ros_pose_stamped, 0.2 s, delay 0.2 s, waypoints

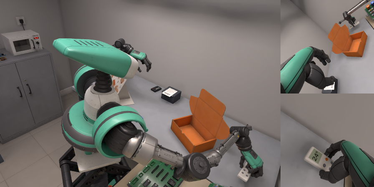R 639 -407 62, 1 1 -100, 32 -95 -1, 40, tips 15 18 124, 23 73 125, 6 73 125, -10 41 58, -21 41 53. L 385 281 340, 33 -15 -93, -63 70 -34, 40, tips 15 -19 124, 24 -74 125, 6 -74 125, -10 -40 66, -22 -39 59. Base. Camera -129 -663 843, 39 75 -54, 90 -44 5
right_pose: {position: {x: 0.6393, y: -0.4067, z: 0.0616}, orientation: {x: -0.987, y: -0.160, z: -0.003, w: 0.003}}
right_gripper: {position: 0.0397}
right_thumb: {thumb_x: 0.0154, thumb_y: 0.0180, thumb_z: 0.1240}
right_index: {index_x: 0.0233, index_y: 0.0728, index_z: 0.1252}
right_middle: {middle_x: 0.0065, middle_y: 0.0726, middle_z: 0.1254}
right_ring: {ring_x: -0.0096, ring_y: 0.0408, ring_z: 0.0575}
right_little: {little_x: -0.0214, little_y: 0.0407, little_z: 0.0526}
left_pose: {position: {x: 0.3846, y: 0.2805, z: 0.3405}, orientation: {x: -0.361, y: 0.914, z: -0.135, w: 0.127}}
left_gripper: {position: 0.0401}
left_thumb: {thumb_x: 0.0149, thumb_y: -0.0192, thumb_z: 0.1245}
left_index: {index_x: 0.0238, index_y: -0.0742, index_z: 0.1252}
left_middle: {middle_x: 0.0064, middle_y: -0.0743, middle_z: 0.1253}
left_ring: {ring_x: -0.0101, ring_y: -0.0404, ring_z: 0.0660}
left_little: {little_x: -0.0216, little_y: -0.0386, little_z: 0.0592}
base: {forward: 0.0000, left: 0.0000, turn_left: 0.000}

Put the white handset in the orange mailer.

right_pose: {position: {x: 0.6396, y: -0.4068, z: 0.0850}, orientation: {x: -0.988, y: -0.156, z: -0.002, w: 0.004}}
right_gripper: {position: 0.0255}
right_thumb: {thumb_x: 0.0162, thumb_y: 0.0291, thumb_z: 0.1222}
right_index: {index_x: 0.0227, index_y: 0.0670, index_z: 0.1242}
right_middle: {middle_x: 0.0063, middle_y: 0.0671, middle_z: 0.1240}
right_ring: {ring_x: -0.0105, ring_y: 0.0416, ring_z: 0.0569}
right_little: {little_x: -0.0212, little_y: 0.0411, little_z: 0.0518}
left_pose: {position: {x: 0.3852, y: 0.2802, z: 0.3407}, orientation: {x: -0.361, y: 0.914, z: -0.135, w: 0.127}}
left_gripper: {position: 0.0403}
left_thumb: {thumb_x: 0.0149, thumb_y: -0.0194, thumb_z: 0.1245}
left_index: {index_x: 0.0235, index_y: -0.0740, index_z: 0.1252}
left_ring: {ring_x: -0.0103, ring_y: -0.0403, ring_z: 0.0655}
left_little: {little_x: -0.0211, little_y: -0.0387, little_z: 0.0587}
base: {forward: -0.0002, left: 0.0000, turn_left: -0.001}
